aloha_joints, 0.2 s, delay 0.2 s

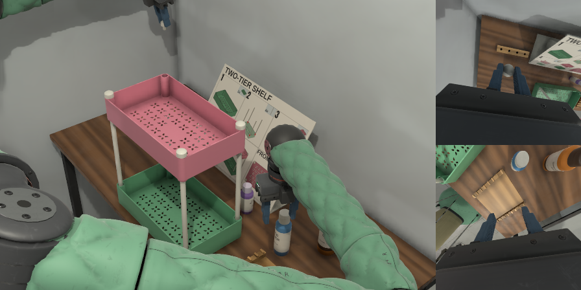R joints 66 40 -83 110 70 -88 3, 699 -109 947, 0 0 -100, 91 -42 0, 55. L joints 74 60 -70 70 79 -80 5, 917 662 1103, 22 -1 -98, -5 -100 0, 22. Torso joints 811. Base. Camera -27 -769 1879, 51 62 -60, 78 -63 0
[1.299, 1.054, -1.220, 1.227, 1.379, -1.403, 0.090, 0.20, 1.160, 0.702, -1.446, 1.914, 1.217, -1.533, 0.059, 0.50, 0.811, 0.000, 0.000, 0.000]

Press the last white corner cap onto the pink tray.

[1.308, 1.125, -1.188, 1.486, 1.382, -1.489, 0.274, 0.00, 1.160, 0.701, -1.446, 1.913, 1.217, -1.534, 0.059, 0.50, 0.811, 0.000, 0.000, 0.000]
